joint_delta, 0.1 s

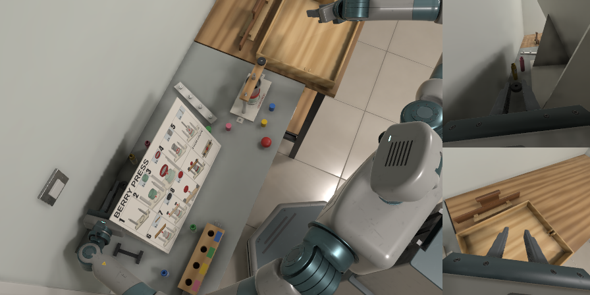R joints 68 85 -78 120 -134 64 69, 583 -559 173, 59 -24 -77, -38 -92 0, 42. L joints 24 43 -14 67 -63 69 -85, 675 360 50, 43 -85 -30, -89 -45 0, 29. Torso joints 745. Base. Camera 176 431 1434, 23 -27 -93, -75 -66 0

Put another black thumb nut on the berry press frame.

L479555532526538532516472 B500500500
